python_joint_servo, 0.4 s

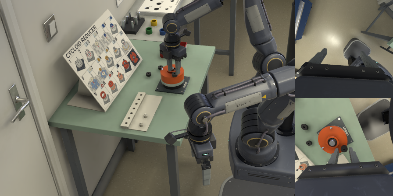R joints -26 24 -14 97 -15 65 136, 450 -152 110, 0 0 -100, -90 44 0, 33. L joints 7 -21 -27 105 -26 84 -4, 202 461 200, 0 0 -100, 47 -88 0, 110. Torso joints 405. Base. Camera -10 1367 1186, 29 -74 -61, -95 -30 -9
right.servo_j([-0.458, 0.420, -0.250, 1.698, -0.262, 1.127, 2.374])
right.gripper.move(0.033)
left.servo_j([0.114, -0.373, -0.464, 1.824, -0.456, 1.464, -0.067])
left.gripper.move(0.110)
torso.move(0.405)
base.move(0.000, 0.000, 0.000)

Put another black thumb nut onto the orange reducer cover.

right.servo_j([-0.391, 0.446, -0.206, 1.602, -0.272, 1.189, 2.083])
